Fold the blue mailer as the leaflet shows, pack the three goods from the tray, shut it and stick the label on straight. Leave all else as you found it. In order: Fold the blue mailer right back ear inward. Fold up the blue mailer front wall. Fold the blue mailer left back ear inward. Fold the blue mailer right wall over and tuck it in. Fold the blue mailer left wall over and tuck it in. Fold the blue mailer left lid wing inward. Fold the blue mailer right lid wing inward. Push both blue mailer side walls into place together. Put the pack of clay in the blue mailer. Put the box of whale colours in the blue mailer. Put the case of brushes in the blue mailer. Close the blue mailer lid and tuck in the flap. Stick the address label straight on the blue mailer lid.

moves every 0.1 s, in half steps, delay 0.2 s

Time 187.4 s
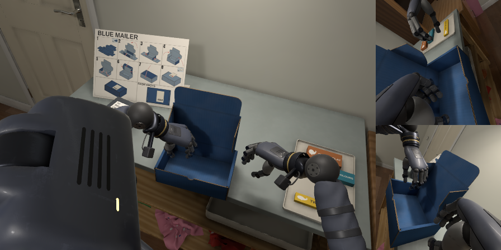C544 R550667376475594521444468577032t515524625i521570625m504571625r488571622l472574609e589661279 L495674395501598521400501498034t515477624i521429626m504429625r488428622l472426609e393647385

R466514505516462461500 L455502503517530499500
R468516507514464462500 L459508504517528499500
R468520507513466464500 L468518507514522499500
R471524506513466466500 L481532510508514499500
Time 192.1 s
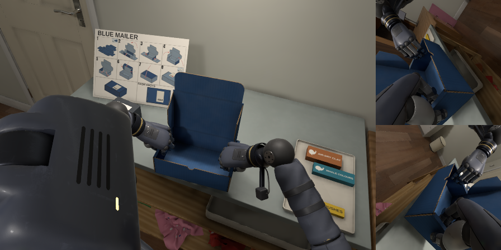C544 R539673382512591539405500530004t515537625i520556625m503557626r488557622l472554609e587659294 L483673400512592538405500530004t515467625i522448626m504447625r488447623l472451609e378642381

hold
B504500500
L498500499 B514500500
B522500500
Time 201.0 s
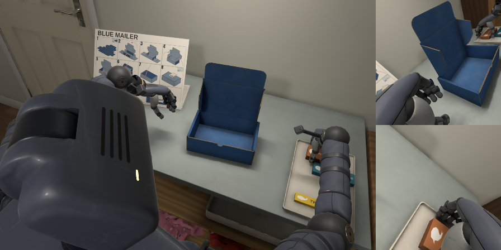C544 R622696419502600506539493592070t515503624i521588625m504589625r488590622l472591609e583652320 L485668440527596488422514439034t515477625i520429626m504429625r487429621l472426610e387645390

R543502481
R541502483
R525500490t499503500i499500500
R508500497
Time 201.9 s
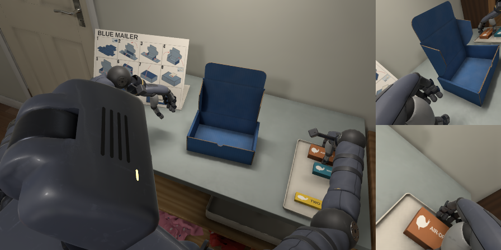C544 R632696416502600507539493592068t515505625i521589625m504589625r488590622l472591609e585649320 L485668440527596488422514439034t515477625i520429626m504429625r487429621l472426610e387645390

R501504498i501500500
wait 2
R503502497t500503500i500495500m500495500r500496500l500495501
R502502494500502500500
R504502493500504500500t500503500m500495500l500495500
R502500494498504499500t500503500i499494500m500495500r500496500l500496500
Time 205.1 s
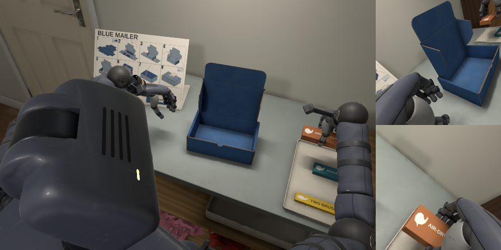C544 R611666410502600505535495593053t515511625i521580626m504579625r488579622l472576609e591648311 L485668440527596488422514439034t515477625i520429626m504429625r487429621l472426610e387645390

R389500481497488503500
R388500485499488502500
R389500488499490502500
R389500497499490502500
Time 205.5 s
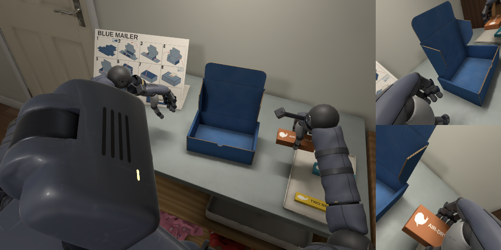C544 R588667406502600504527496596053t515511625i521580626m504579625r488579622l472576609e590653309 L485667440527596488422514439034t515477625i520429626m504429625r487429621l472426610e387645390

R390498505502490501500
R389498512503490500500
R394500519503490500500
R403504535503496500500
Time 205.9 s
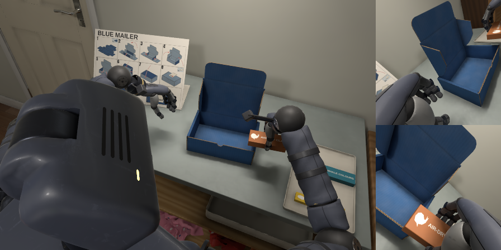C544 R564667407501600505520495598053t515511625i521580626m504579625r488579622l472576609e584657314 L485668440527596488422514439034t515477625i520429626m504429625r487429621l472426610e387645390

R416512549503502500500
R432520566502506501500
R449526575502510501500e447492558
R459534575500512500500
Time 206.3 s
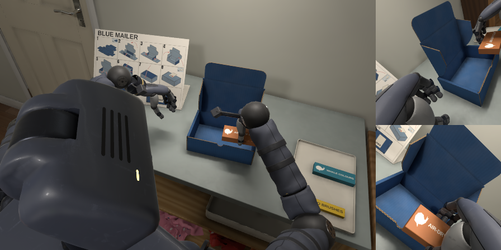C544 R546669417501600506520494598053t515511625i521580626m504579625r488579622l472576609e573659326 L485667440527596488422514439034t515477625i520429626m504429625r487429621l472426610e387645390

R467542569501512498500
R479558548503508500500
R493572526503504500500
R502582510
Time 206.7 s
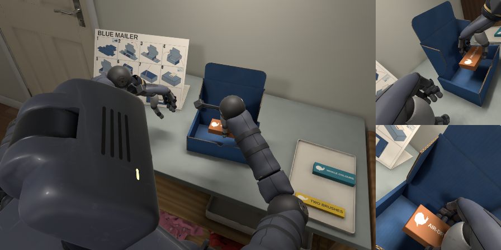C544 R538679431502600506527493596053t515511625i521580626m504579625r488579622l472576609e563658335 L485668440527596488422514438034t515477625i520429626m504429625r487429621l472426610e387645390

R503578505
R503556503
R500530500
R500510500t499512499
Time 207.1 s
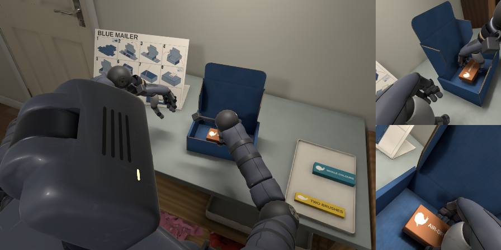C544 R538695433502600507528493596053t515511625i521580626m504579625r488579622l472576609e560664332 L485668440527596488422514439034t515477625i520429626m504429625r487429621l472426610e387645390

hold
hold
hold
R501500498t500506500i500497500m500498500r500499500
Rt501500500i500501500m500499500r500499500
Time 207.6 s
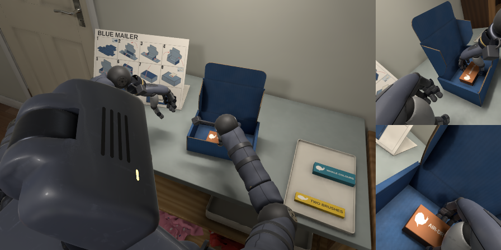C544 R538696433502600507528493596054t515511625i521580626m504579626r488579622l472576609e560664332 L485668440527596488422514439034t515477625i520429626m504429625r487429621l472426610e387645390

Rt500498500i500502500m500502500r500502500l500502500
Rt500497500i500503500m500503500r500503500l500503500
Rt500497500i500504500m500504500r500505500l500505500
Rt500493500i500508500m500509500r500510500l500510500
R500498500t500495500l500513499
Rt500497500
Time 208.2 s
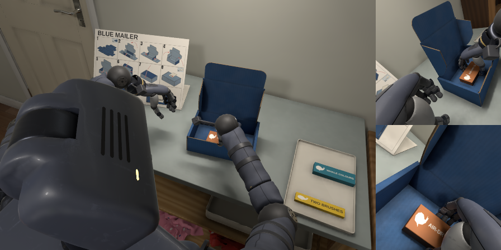C544 R538696433502600507528493596063t515506625i521585626m504584626r488585622l472582610e560664332 L485668440527596488422514439034t515477625i520429626m504429625r487429621l472426610e387645390

hold
hold
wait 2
R498488499
R498468496497500500500
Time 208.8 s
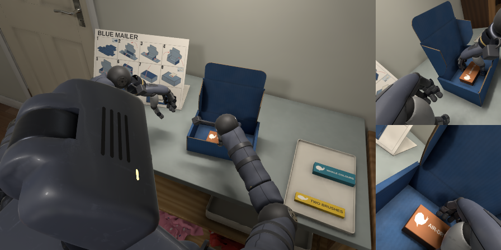C544 R538696433502600507528493596071t515503625i521590626m504590626r487590622l472592608e560664332 L485667440527596488422514439034t515477625i520429626m504429625r487429621l472426610e387645390

R498442493493500502500
R498420490492500503500e513462522
R505412476493498502500
R519418453493494502500
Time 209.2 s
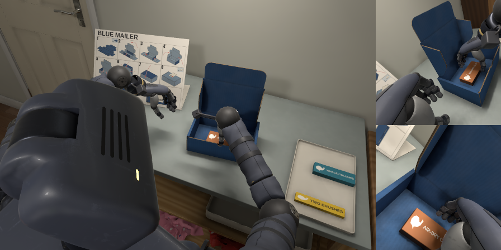C544 R538685432501600503528497596071t515503625i521590626m504590626r487590622l472592608e561660335 L485668440527596488422514439034t515477625i520429626m504429625r487429621l472426610e387645390

R533434431496488502500
R547450419497486500500
R561466418497488500500
R579476428499492502500
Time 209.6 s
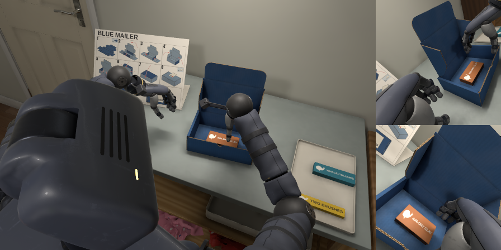C544 R544670418500600501521499598072t515503625i521590626m504590626r488590622l472592608e571657329 L485667440527596488422514439034t515477625i520429626m504429625r487429621l472426610e387645390

R593488445500498500500
R604498463500504500500
R607506474499508502500
R611508479499510502500e538484453
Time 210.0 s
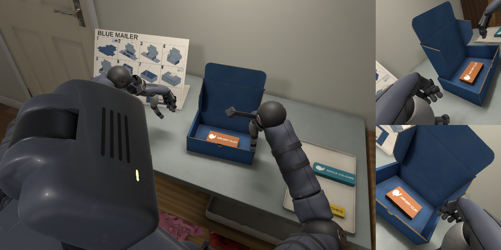C544 R563667406500600501519499598072t515503625i521590626m504590626r488590622l472592608e583657316 L485667440527596488422514439034t515477625i520429626m504429625r487429621l472426610e387645390

R609508481498512499500
R609506481500512497500
R609506481500510500500
R609506481500510500500
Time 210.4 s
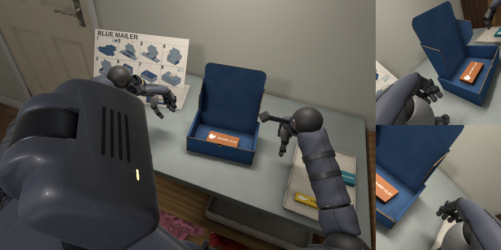C544 R587669402500600500527500596072t515503625i521590626m504590626r488590622l472592608e590654306 L485667440527596488422514439034t515477625i520429626m504429625r487429621l472426610e387645390

R609508481500510500500
R606514481501510498500
R598522482501510498500
R591532484500510500500
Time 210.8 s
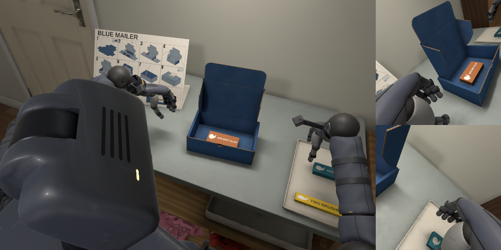C544 R610671398500600500534500594072t515503625i521590626m504590626r488590622l472592608e594651301 L485667440527596488422514439034t515477625i520429626m504429625r487429621l472426610e387645390

R584542486500510500500
R578548486501508498500
R557540489500506497500
R528518495
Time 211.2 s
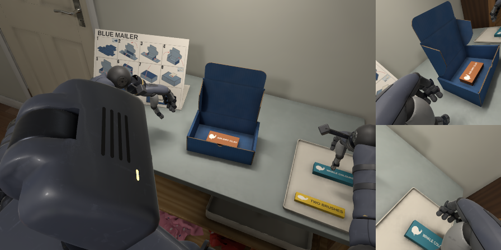C544 R629679395499600500540500591072t515503625i521590626m504590626r488590622l472592608e595651299 L485668440527596488422514439034t515477625i520429626m504429625r487429621l472426610e387645390

hold
R497498500
hold
R497516500t500504500i500496500m500495500r500495500l500496501
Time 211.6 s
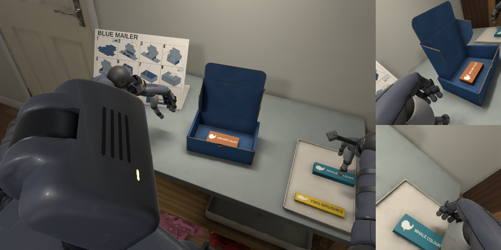C544 R633682394500600500542500591072t515503625i521590626m504590626r488590622l472592608e595651300 L485667440527596488422514439034t515477625i520429626m504429625r487429621l472426610e387645390

R495546503502502501500
R493566505i500496500m500495500l500494501
R496562502t500503500i500496500m500495500r500495500l500495500
R498544499t500503500i500496500m500495500r500495500l500495500
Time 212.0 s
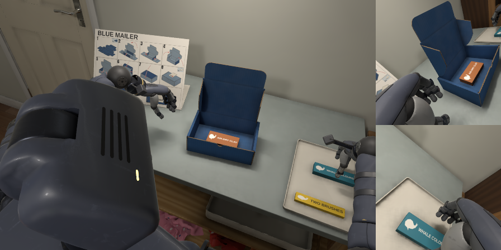C544 R632690395500600500542500591064t515507625i521586626m504585626r488586622l472587609e593654299 L485667440527596488422514439034t515477625i520429626m504429625r487429621l472426610e387645390

R500526500t500503500i500496500m500495500r500495500l500496500
R500514500t500503500i500495500m500494500r500495500l500496500
Rt500504500i500495500m500494500r500495500l500496500
Rt500504500i500495500m500494500r500495500l500496500
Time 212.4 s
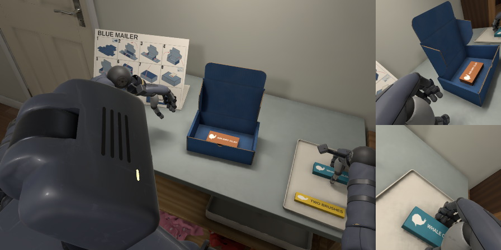C544 R632697395500600500542500591055t515510625i521581626m504579626r488580622l472581609e592657299 L485667440527596488422514439034t515477625i520429626m504429625r487429621l472426610e387645390

Rt500504500i500495500m500494500r500495500l500496500
Rt500504500i500494500m500494500r500495500l500496500
Rt500505500i500494500m500494500r500494500l500496500
Rt500500499i500494500m500500499r500494500l500495500
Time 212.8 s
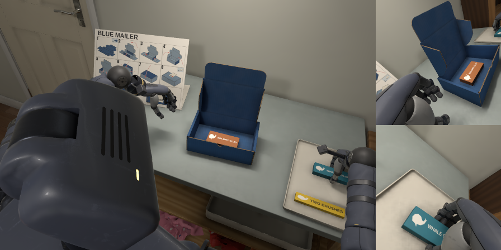C544 R632697395500600500542500591044t515514625i521574626m504572626r488574622l472576609e592657299 L485667440527596488422514439034t515477625i520429626m504429625r487429621l472426610e387645390

Ri500494500r500494500l500495500
Rt500504499i500498499m500497499r500499500l500493500
Rt500510499i500498499m500496499r500499499
Rt500516499i500497499m500495500r500499499
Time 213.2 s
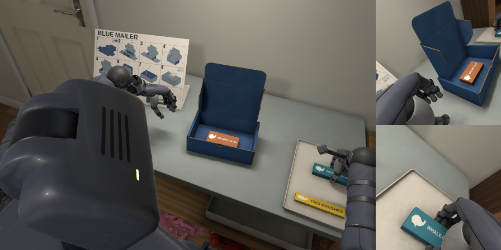C544 R632697395500600501542500591043t516512624i521569626m504571625r487569622l472570609e592657299 L485667440527596488422514439034t515477625i520429626m504429625r487429621l472426610e387645390

Ri500495499m500496499
Ri500494499m500495499r500499500
hold
hold
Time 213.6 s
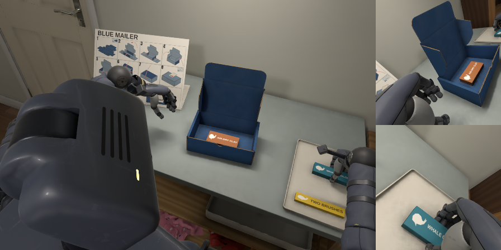C544 R632697395500600501542500591040t516515624i521571625m504570625r487570622l472567609e592657299 L485667440527596488422514439034t515477625i520429626m504429625r487429621l472426610e387645390

R500480500r500498499
R497456500
R486432501
R473420503500498500500
R464412505500496500500
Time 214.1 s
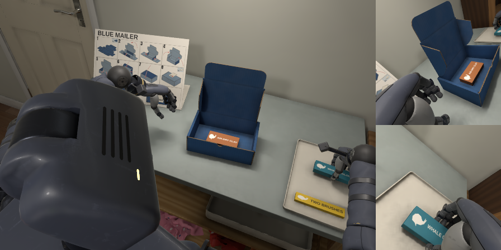C544 R631691395500600501542500591040t516515625i521570625m504570625r487570621l472567609e593654299 L485668440527596488422514439034t515477625i520429626m504429625r487429621l472426610e387645390

R454414508499494502500e512472508
R437426512500494500500
R422444514500492500500
R407468515499490502500
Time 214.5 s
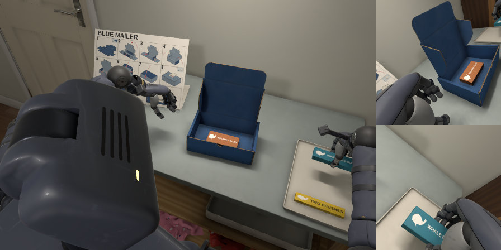C544 R622673396500600501540500592040t516515625i521570625m504570625r487570621l472567609e595650300 L485668440527596488422514439034t515477625i520429626m504429625r487429621l472426610e387645390

R401486517499490502500
R395496517500490500500
R395498517500490500500
R395498517500488500500t498513498r501499500
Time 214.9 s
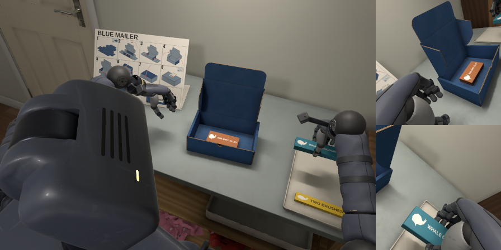C544 R602667400500600500533500594040t516515625i521570625m504570625r487570621l472567609e593652304 L485667440527596488422514439034t515477625i520429626m504429625r487429621l472426610e387645390

R396498519500488500500
R398498517499490502500
R398496517499490502500
R396498519500490500500
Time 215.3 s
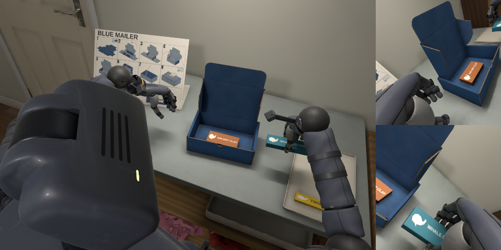C544 R580666403500600501526499597040t515515624i521570625m504570625r488570622l472567609e588655310 L485667440527596488422514439034t515477625i520429626m504429625r487429621l472426610e387645390

R397498522500490500500
R403502530500492500500
R412508540
R429516555499504502500
